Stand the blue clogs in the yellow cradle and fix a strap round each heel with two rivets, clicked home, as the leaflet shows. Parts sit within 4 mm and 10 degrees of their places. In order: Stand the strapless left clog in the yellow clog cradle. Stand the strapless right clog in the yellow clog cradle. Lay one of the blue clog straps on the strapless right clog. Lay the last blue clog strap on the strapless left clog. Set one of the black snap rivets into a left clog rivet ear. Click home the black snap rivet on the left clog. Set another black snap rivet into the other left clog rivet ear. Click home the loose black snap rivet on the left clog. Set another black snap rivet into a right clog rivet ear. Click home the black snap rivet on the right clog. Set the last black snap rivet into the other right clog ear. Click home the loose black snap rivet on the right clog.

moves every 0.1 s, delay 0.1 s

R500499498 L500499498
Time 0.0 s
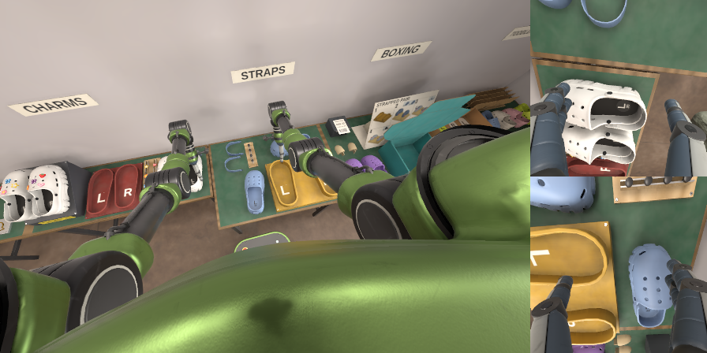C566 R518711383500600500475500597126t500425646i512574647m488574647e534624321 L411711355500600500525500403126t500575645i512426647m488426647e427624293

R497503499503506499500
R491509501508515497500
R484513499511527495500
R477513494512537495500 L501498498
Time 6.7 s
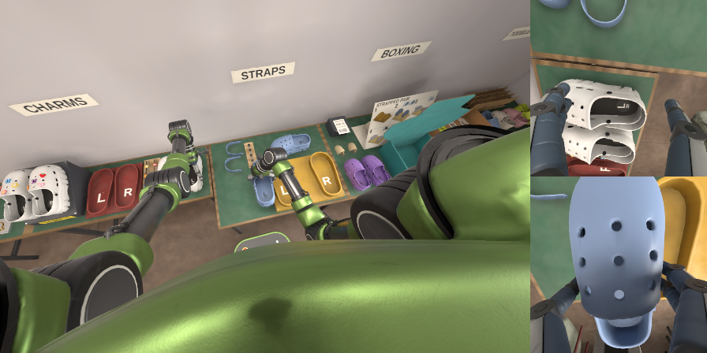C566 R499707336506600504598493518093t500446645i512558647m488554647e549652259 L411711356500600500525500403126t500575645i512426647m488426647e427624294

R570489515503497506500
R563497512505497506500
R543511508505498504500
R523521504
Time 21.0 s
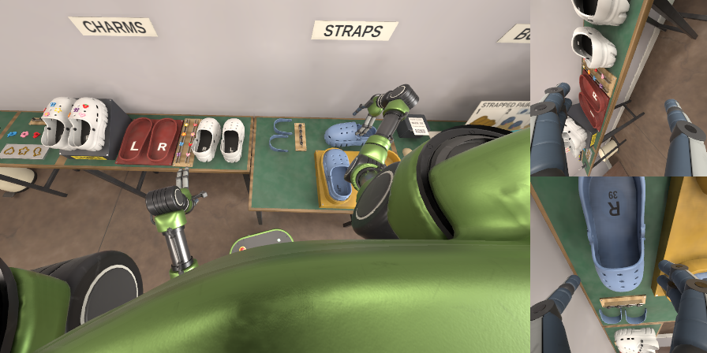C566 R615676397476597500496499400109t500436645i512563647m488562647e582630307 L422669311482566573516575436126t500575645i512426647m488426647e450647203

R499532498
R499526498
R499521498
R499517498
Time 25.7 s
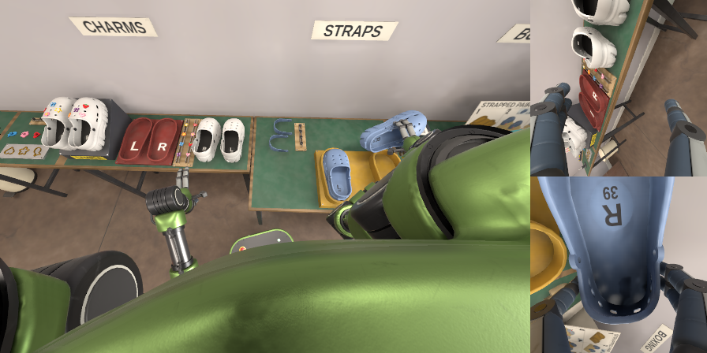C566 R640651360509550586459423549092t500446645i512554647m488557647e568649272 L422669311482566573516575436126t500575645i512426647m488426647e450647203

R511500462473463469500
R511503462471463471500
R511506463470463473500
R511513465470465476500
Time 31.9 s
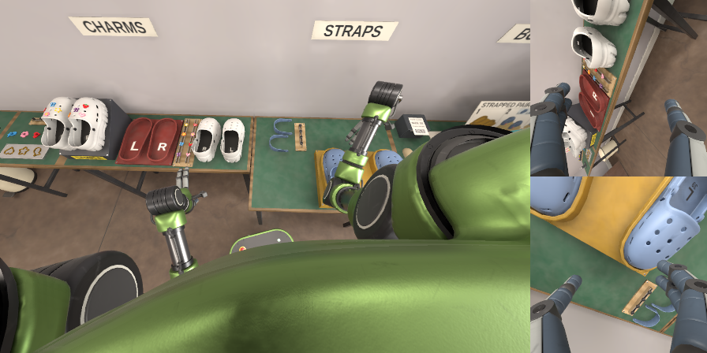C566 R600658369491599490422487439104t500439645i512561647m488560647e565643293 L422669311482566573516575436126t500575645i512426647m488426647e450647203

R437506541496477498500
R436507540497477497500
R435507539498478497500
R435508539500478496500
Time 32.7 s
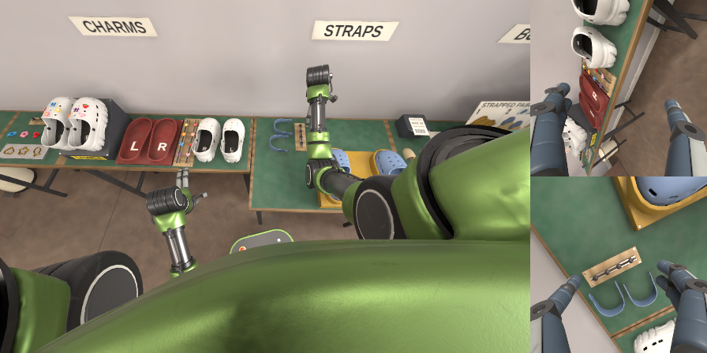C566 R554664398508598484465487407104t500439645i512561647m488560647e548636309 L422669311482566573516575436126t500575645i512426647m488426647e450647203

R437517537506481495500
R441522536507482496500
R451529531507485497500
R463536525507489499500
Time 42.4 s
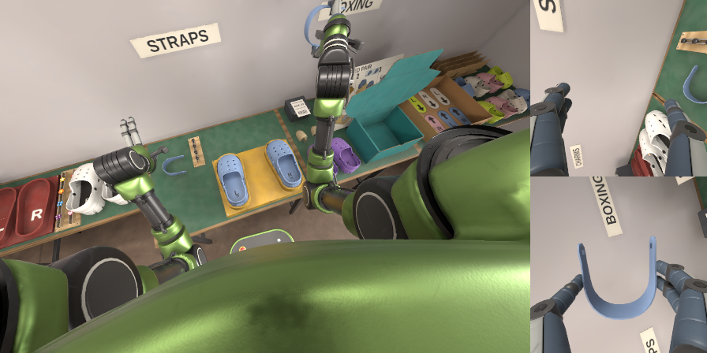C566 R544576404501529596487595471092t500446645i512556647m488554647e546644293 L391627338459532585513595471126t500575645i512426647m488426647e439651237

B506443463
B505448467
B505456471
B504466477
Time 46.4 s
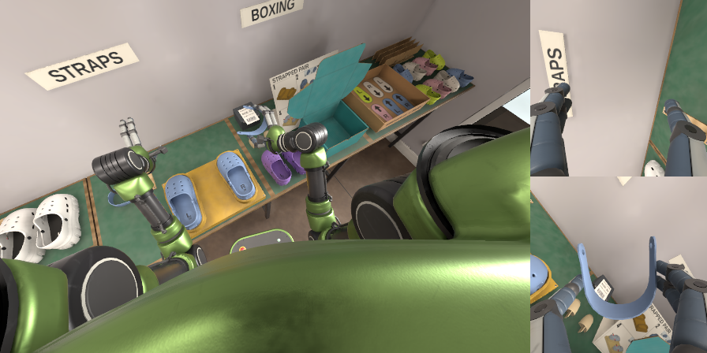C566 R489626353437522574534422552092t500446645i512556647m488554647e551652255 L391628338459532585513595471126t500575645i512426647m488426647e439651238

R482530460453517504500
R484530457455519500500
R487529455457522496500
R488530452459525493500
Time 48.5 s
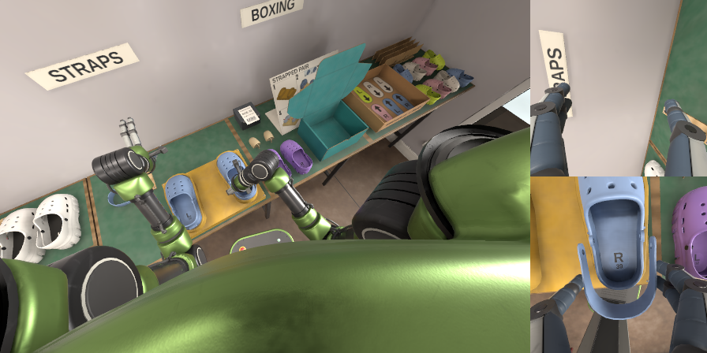C566 R477670311489597522587499549092t500446645i512556647m488554647e555651253 L391628338459532585513595471126t500575645i512426647m488426647e439651238

R501513501
R500517502499500501500
R499515503
R498512504
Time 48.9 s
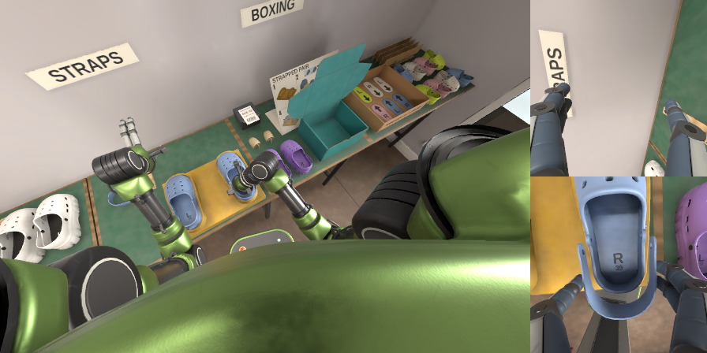C566 R477673312488597521587500549092t500446645i512556647m488554647e556651252 L391628338459532585513595471126t500575645i512426647m488426647e439651238

R497508505
R497505506
R496503507500500500500
R497502506
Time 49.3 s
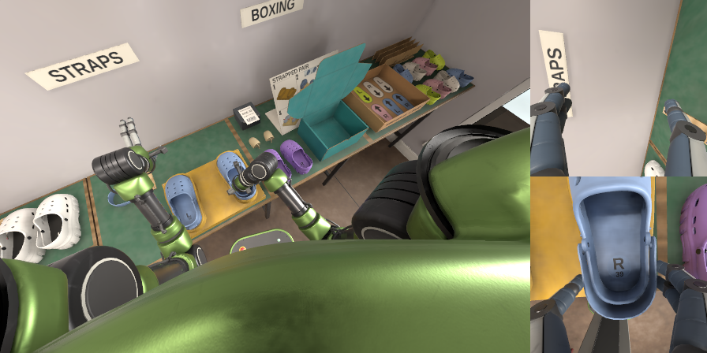C566 R476677314488597521587500549092t500446645i512556647m488554647e555651252 L391628338459532585513595471126t500575645i512426647m488426647e439651238

Rt500514500i500487501m500489500
R500501501t500505500i500496500m500496500
Rt500499500i500501500m500501500
Rt500498500i500502500m500502500
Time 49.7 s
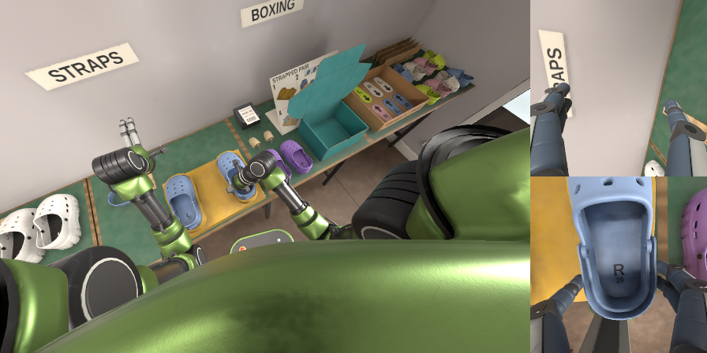C566 R475678316488597521587500549094t500445645i512557646m488555646e554651254 L391628338459532585513595471126t500575645i512426647m488426647e439651238

Rt500497500i500503500m500503500
Rt500496500i500504500m500504500
Rt500495500i500504500m500505500
Ri500501500m500503500
Rm500501500
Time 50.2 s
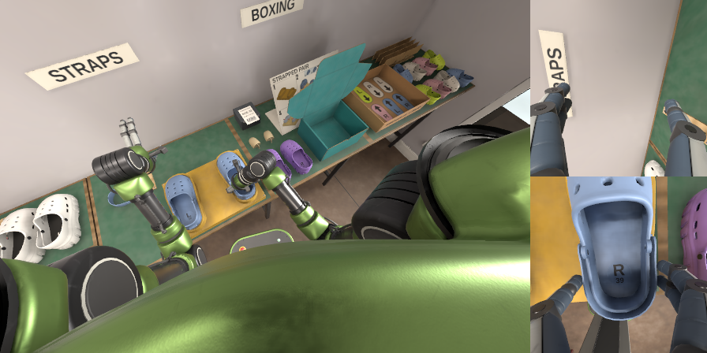C566 R475678316488597521587500549102t500440645i512561647m488559647e554651254 L391628338459532585513595471126t500575645i512426647m488426647e439651238

hold
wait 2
R500484499 L492505497502491493500t500492500i500509500m500509500
R501469500500501500500 L483511494504482485500t500488500i500512500m500512500
R507458504501504501500 L472517491506471477500t500489500i500511500m500511500
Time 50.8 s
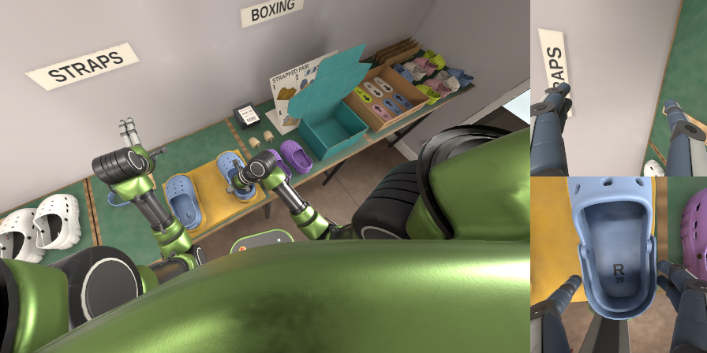C566 R475677316488597521587500549105t500438645i512560647m488560647e554651254 L390628338457532584516595472126t500573646i512428647m488428647e439651238

R517459511502510503500 L464521489508464472500t500496501i500502501m500502501
R534470522504520506500 L460524488509458469500t500482502i500513502m500513502
R550484532507529509500 L458525487509455468500t500496500i500503500m500503500
R561495539509535510500 L459525486509454468500t500482501i500515501m500515501
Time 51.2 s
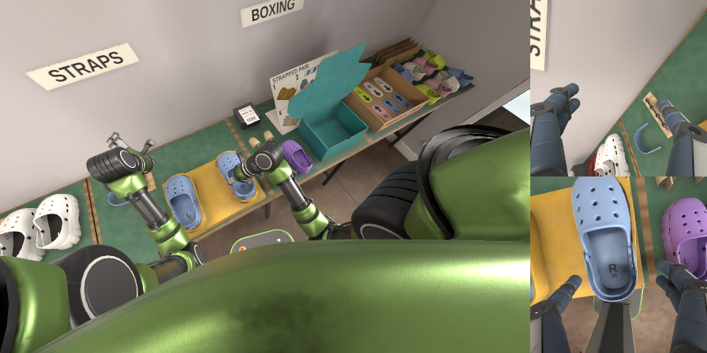C566 R481663320487596524592503539105t500438645i512560647m488560647e553652255 L378636335438543566553585495104t500560647i512439648m488439648e437651241

R565499540511536509500 L459524486510453468500t500507498i500496498m500496498
R564501539513535508500 L459524485510453468500
R560501536514532507500 L459523486510453469500
R551501530513527506500 L459523485510453469500
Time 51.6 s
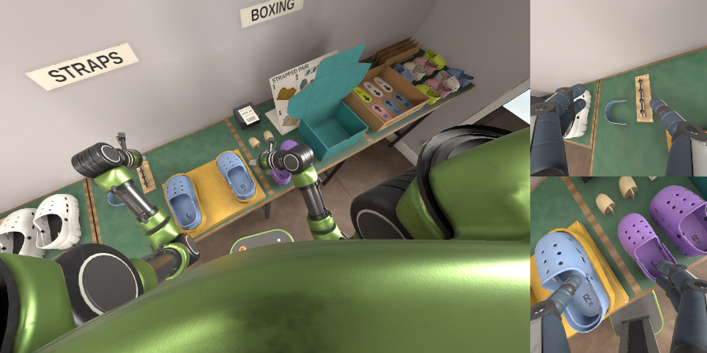C566 R502662334489591540599513498105t500438645i512560647m488560647e558650240 L362645329431564532571556542096t500557646i512444647m488444647e430649247

R540501523511521504500 L460523485510452469500
R525501514507513502500 L461523484510452470500
R512500506504506500500 L462523484510452470500
L462523484510452470500
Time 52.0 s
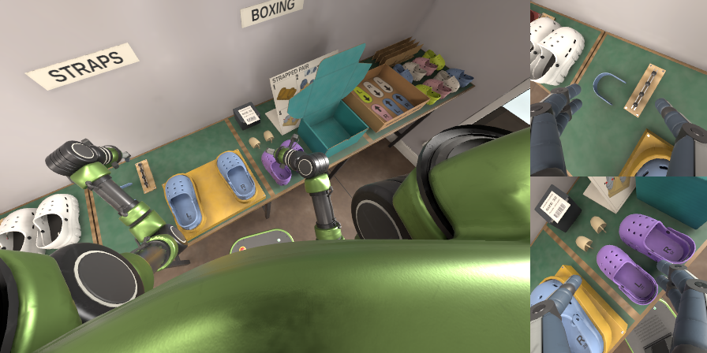C566 R518662344497584554594521473105t500438645i512560647m488560647e557647230 L348655324450586505548524584103t500561646i512441646m488441646e420646253

R501500499 L462523483511452470500
L463526483511453470500
L464529482511454471500
L468536484510457474500
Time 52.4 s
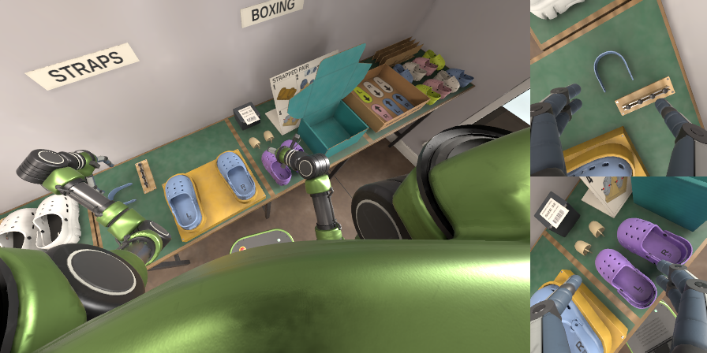C566 R519662344498584555594521472105t500438645i512560647m488560647e558647230 L334664318487599497496503600103t500561646i512441646m488441646e408641255

L473541485508463478500
L484543490506477486500
L493539495503489494500
L500526499
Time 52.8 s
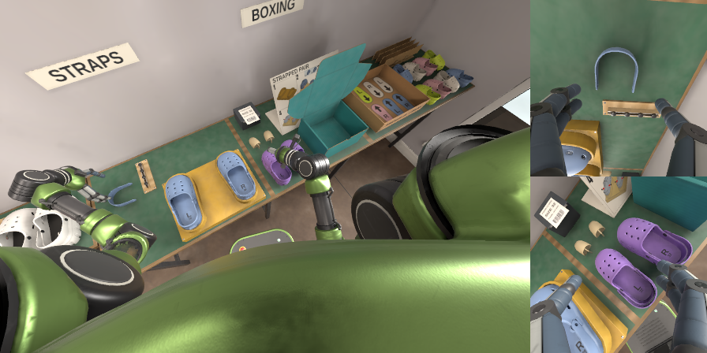C566 R519662344498584555594520472105t500438645i512560647m488560647e558647230 L325679313515598508452500587103t500561646i512441646m488441646e400638253

L502512500
hold
hold
hold
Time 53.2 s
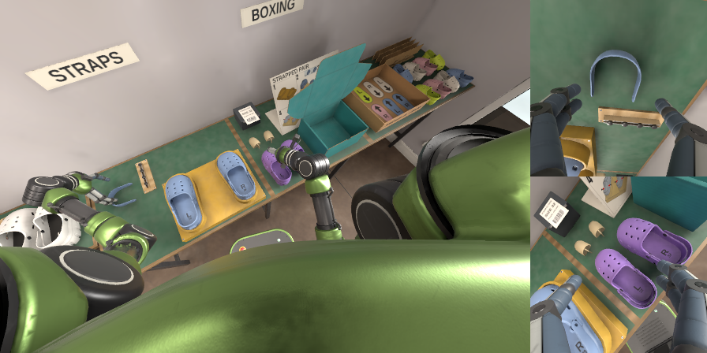C566 R519662344498584555594520472105t500438645i512560647m488560647e558647230 L324686313516598509449500586103t500561646i512441646m488441646e401638252

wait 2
L502498500
R502500500
L502498500
hold
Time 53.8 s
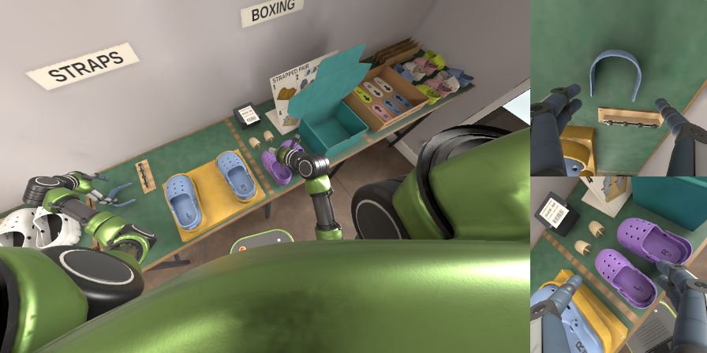C566 R519662344498584555594520472105t500438645i512560647m488560647e558647230 L325685313516598509449500586103t500561646i512441646m488441646e401638253

R501500499
hold
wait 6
L504513497500503500500
L506526494500505500500
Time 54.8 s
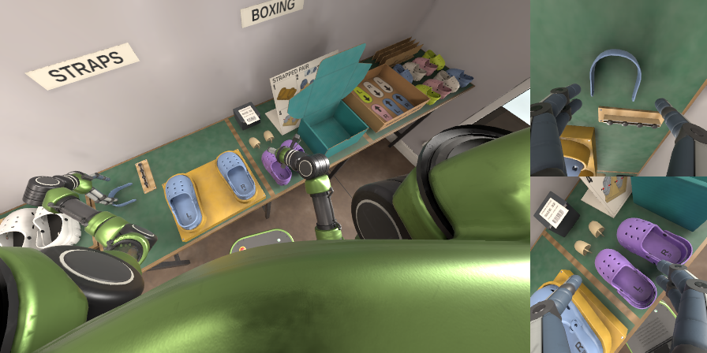C566 R519662344498584555594520472105t500438645i512560647m488560647e558647230 L325686313516598509449500586103t500561646i512441646m488441646e401639253

L506534494500505500500
L504531497
L502525499
L501520500
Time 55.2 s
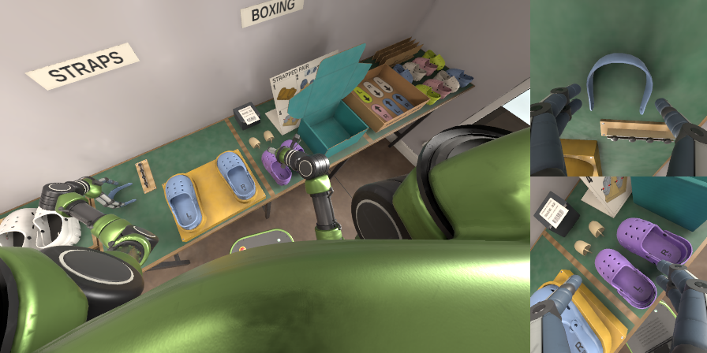C566 R519662344498584555594520472105t500438645i512560647m488560647e558647230 L326697312517598508454500589103t500561646i512441646m488441646e402639252

L501512499
hold
hold
Lt500496500i500505500m500505500
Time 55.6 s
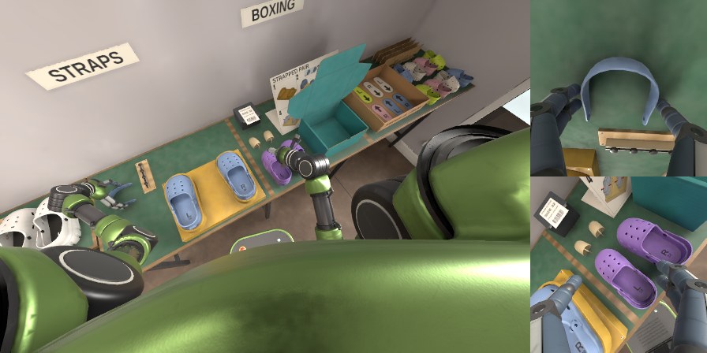C566 R519662344498584555594520472105t500438645i512560647m488560647e558647230 L326702312517598508454500589103t500561646i512441646m488441646e402639252

Lt500488500i500512500m500512500
Lt500494500i500501500m500501500
Lt500495501i500503501m500504501
Lt500489501i500508501m500510501
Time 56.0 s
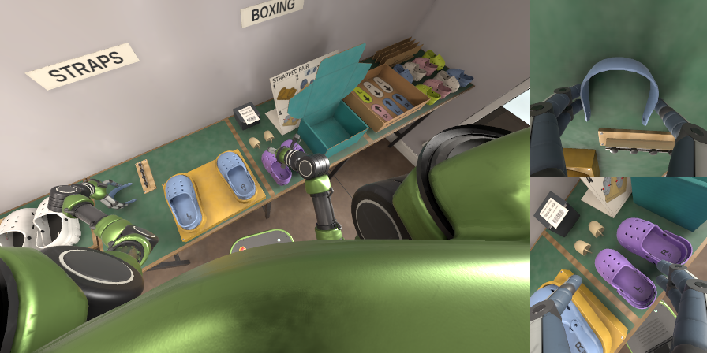C566 R519662344498584555594520472105t500438645i512560647m488560647e558647230 L326702312516598508454500589095t500556645i512445646m488443646e402639252

Lt500484501i500515501m500517501
hold
Lt500482500i500514500m500517500
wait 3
L501490500
L501480500
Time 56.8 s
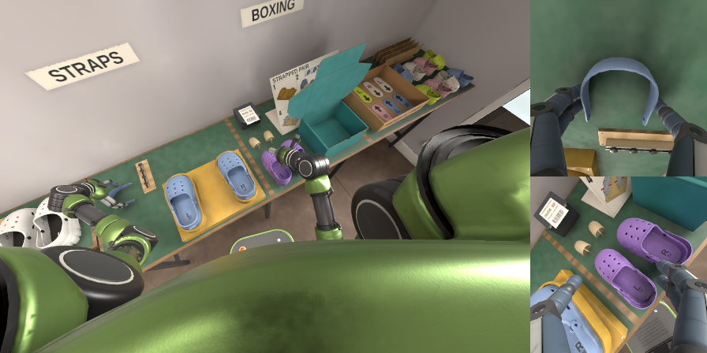C566 R519662344498584555594520472105t500438645i512560647m488560647e558647230 L326701312516598508454500589092t500555646i512447647m488445647e402639252

L501470500
L501468499
L501476499
hold
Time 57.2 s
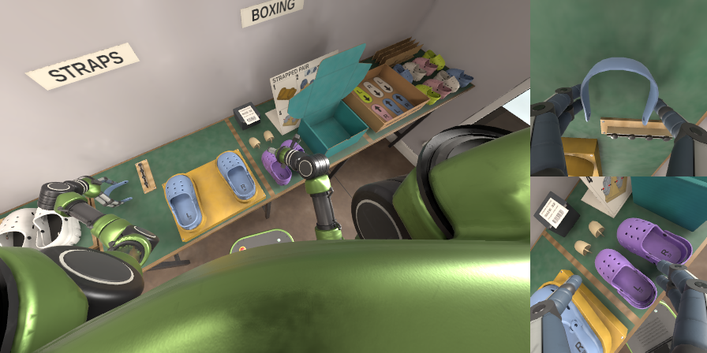C566 R519662344498584555594520472105t500438645i512560647m488560647e558647230 L326693312516598508454500589092t500555646i512447647m488445647e402639252

hold
hold
B500499501
B498492507
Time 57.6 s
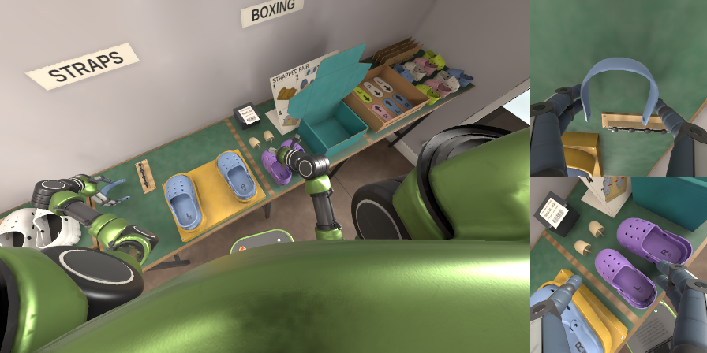C566 R519662344498584555594520472105t500438645i512560647m488560647e558647230 L326690312516598508454500589092t500555646i512447647m488445647e402639252

B495479519
B492465532
B490453542
B488446548
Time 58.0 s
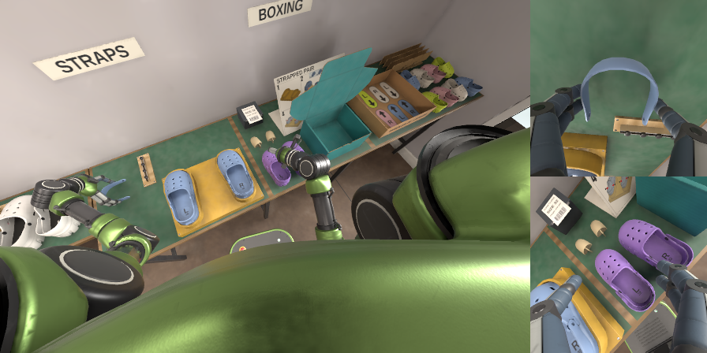C566 R521662344499584555594520472105t500438645i512560647m488560647e557647229 L328691312517598508454501589092t500555646i512447647m488445647e403639253

B488444550
B489447548
B491454542
B493465532
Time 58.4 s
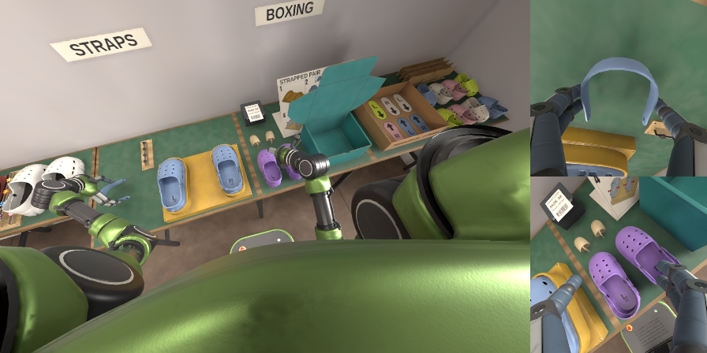C566 R518662345498584555594521472105t500438645i512560647m488560647e553647230 L325690312516598508454500589092t500555646i512447647m488445647e398639254

B495479520
hold
hold
hold
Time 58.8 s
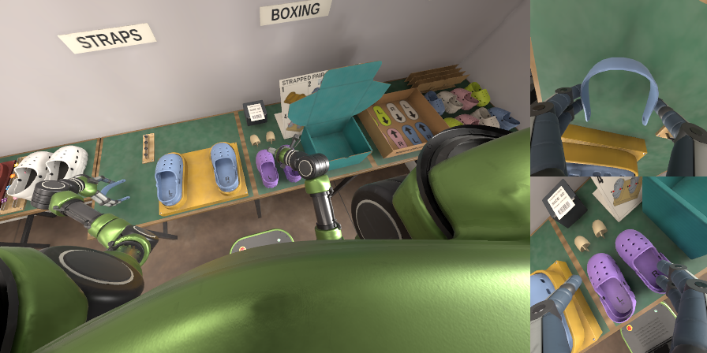C566 R518662344498584555594521472105t500438645i512560647m488560647e556647230 L325690312516598508454500589092t500555646i512447647m488445647e400639252

hold
hold
L504496499
hold
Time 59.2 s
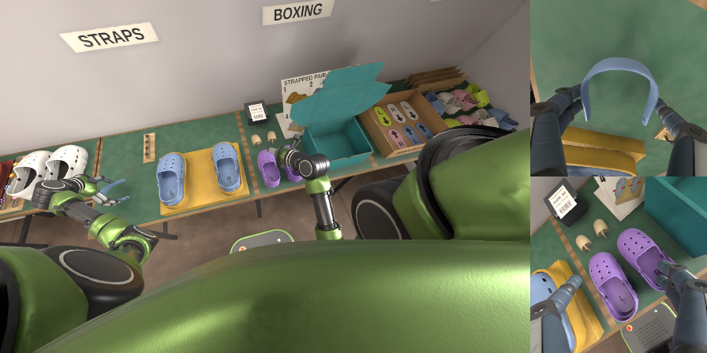C566 R519662344498584555594520472105t500438645i512560647m488560647e558647230 L326690312516598508454500589092t500555646i512447647m488445647e402639252

hold
hold
hold
hold
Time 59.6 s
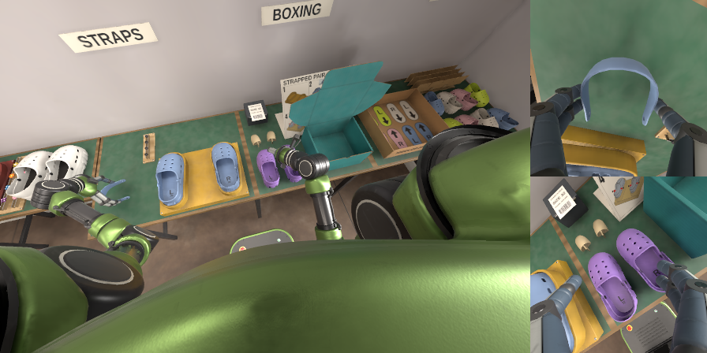C566 R519662344498584555594520472105t500438645i512560647m488560647e558647230 L326690312516598508454500589092t500555646i512447647m488445647e402639252

hold
L506496500497509506500
L510493500494519512500
L515490500490530519500
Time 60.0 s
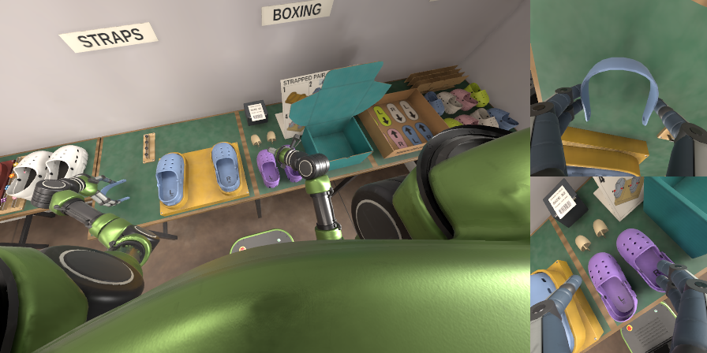C566 R519662344498584555594520472105t500438645i512560647m488560647e558647230 L327690312513599505459500591092t500555646i512447647m488445647e402639252

L518488500488538523500
L521486500486544525500
L523485499485546526500
L523485498485547526500
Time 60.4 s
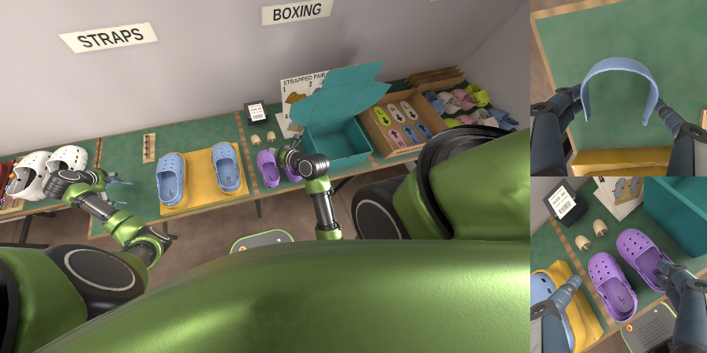C566 R519662344498584555594520472105t500438645i512560647m488560647e558647230 L332686311483598491505510599092t500555646i512447647m488445647e410643252

L524485498484548525500
L523485498483548524500
L524485497482548524500
L524485496482548523500
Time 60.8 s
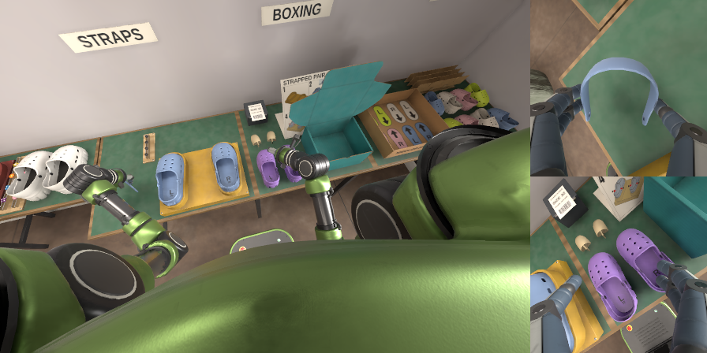C566 R519662344498584555594520472105t500438645i512560647m488560647e557647230 L340680311448585493552538577092t500555646i512447647m488445647e422648248

L524484496481548522500
L524484496480548521500
L525484496479548520500
L525483495477548519500
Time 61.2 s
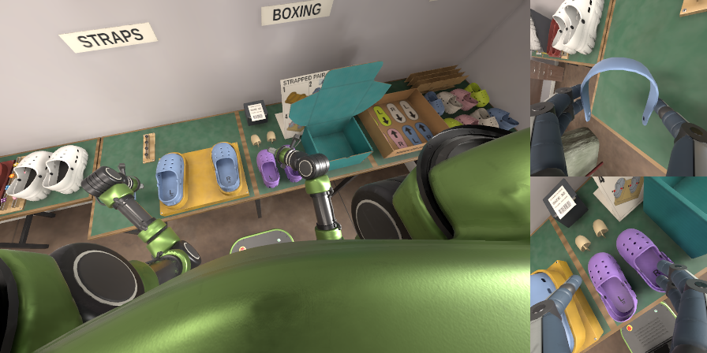C566 R519662344498584555594520472105t500438645i512560647m488560647e557647230 L348674310428568514569568525092t500555646i512447647m488445647e433650241

L526483495476548519500
L526483495475548518500
L527483495475548517500
L527482495474548515500
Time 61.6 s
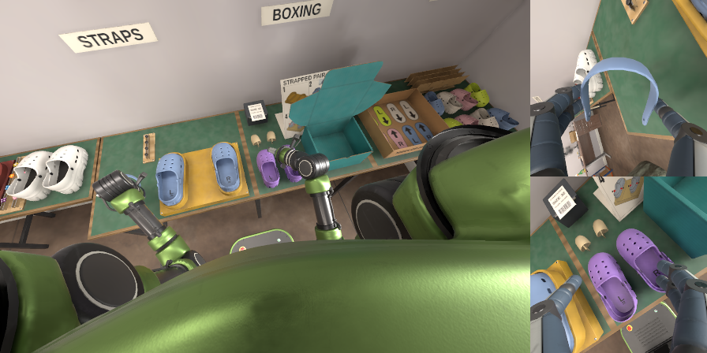C566 R519662345498584555594520472105t500438645i512560647m488560647e557647230 L357668309429558539547581465092t500555646i512447647m488445647e441652233

L528482495473547515500
L529483494471547514500
L530484495471547513500
L532486495470547511500
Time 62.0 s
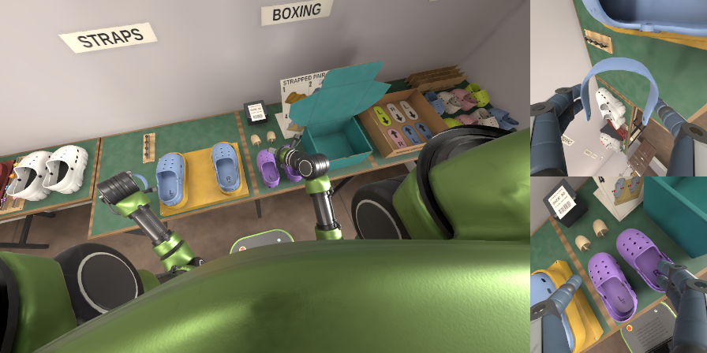C566 R519662345498584555594520472105t500438645i512560647m488560647e557647230 L367662308447564556499566425092t500555646i512447647m488445647e445652228

L533488496470547509500
L535490496470548508500
L536493496470548507500
L536496496471548507500
